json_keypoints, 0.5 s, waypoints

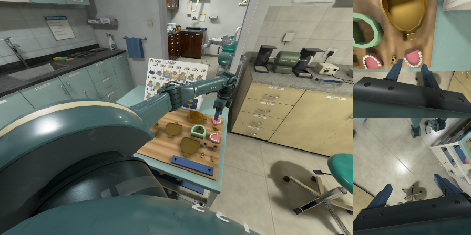R 384 -244 325, 0 0 -100, 0 100 0, 110. L 609 332 70, 0 -1 -100, 97 26 -1, 50. Base. Head 50 40. Camera 84 65 515, 48 59 -65, 77 -64 0
{"right": {"points": [383.9, -244.1, 445.4, 383.9, -309.1, 325.4, 383.9, -179.1, 325.4]}, "left": {"points": [609.5, 333.1, 189.7, 642.5, 341.2, 69.5, 575.2, 323.1, 69.9]}, "base": [0.0, 0.0, 0.000], "head": [0.880, 0.706]}

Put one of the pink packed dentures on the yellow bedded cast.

{"right": {"points": [383.7, -243.8, 445.6, 383.7, -308.8, 325.5, 383.6, -178.8, 325.6]}, "left": {"points": [608.7, 333.8, 186.0, 642.3, 341.7, 65.9, 575.0, 323.7, 66.1]}, "base": [-0.2, 0.3, 0.000]}
